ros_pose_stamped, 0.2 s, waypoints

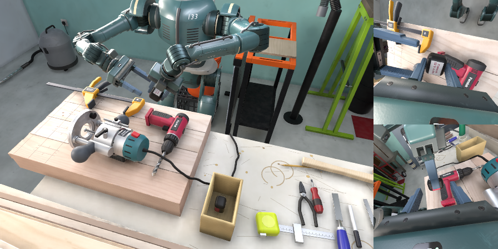R 509 -11 262, 0 88 -47, 99 -7 -12, 70. L 509 40 237, -14 -48 -87, -2 88 -48, 44. Camera 1179 375 803, -68 -22 -70, -30 95 -1
right_pose: {position: {x: 0.5086, y: -0.0113, z: 0.2623}, orientation: {x: -0.649, y: -0.561, z: -0.338, w: 0.388}}
right_gripper: {position: 0.0696}
left_pose: {position: {x: 0.5087, y: 0.0396, z: 0.2372}, orientation: {x: -0.008, y: -0.966, z: 0.248, w: 0.069}}
left_gripper: {position: 0.0444}

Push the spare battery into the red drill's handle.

right_pose: {position: {x: 0.5082, y: -0.0066, z: 0.2598}, orientation: {x: -0.650, y: -0.560, z: -0.337, w: 0.388}}
left_pose: {position: {x: 0.5087, y: 0.0400, z: 0.2381}, orientation: {x: -0.008, y: -0.966, z: 0.248, w: 0.069}}
left_gripper: {position: 0.0345}
